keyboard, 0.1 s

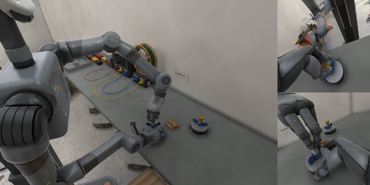R 44 716 639, 6 55 83, 100 -1 -7, 89, tips 17 -8 123, 28 96 125, 6 98 125, -14 43 56. L 43 638 659, 0 100 0, 49 0 87, 20, tips 17 -29 123, 25 -65 125, 6 -65 124, -13 -42 57. Base. Camera 1595, -3 57 82, 100 6 0

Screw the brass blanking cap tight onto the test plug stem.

R> x15 L> e13 x15
